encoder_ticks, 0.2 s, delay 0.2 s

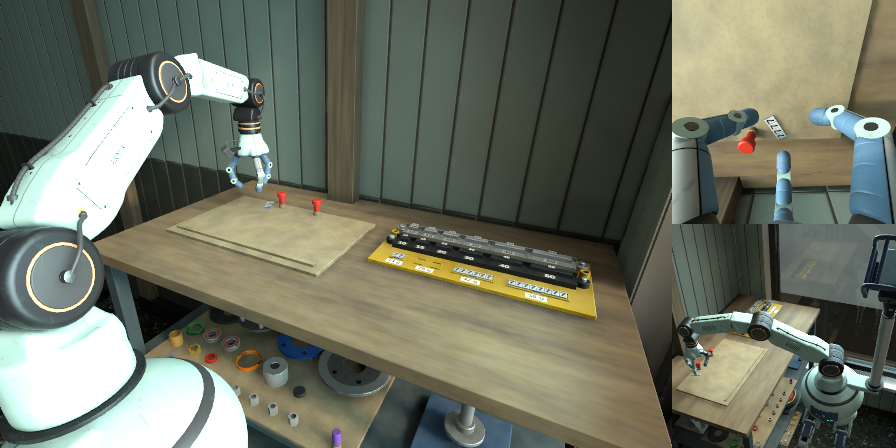R joints 77 50 50 11 78 -45, 149 -637 81, 0 1 -100, 84 -55 0, 63, tips 0 -40 141, 34 20 142, -34 19 141. Torso joints 166. Base. Camera -547 171 414, 43 -81 -40, -88 -47 0
2919,2612,2618,2173,2939,1531,63,0,-40,141,34,20,142,-34,19,141,166,0,0,2048

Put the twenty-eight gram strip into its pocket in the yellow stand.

2919,2651,2571,2173,2946,1532,63,0,-39,141,34,20,142,-34,19,141,166,0,0,2048
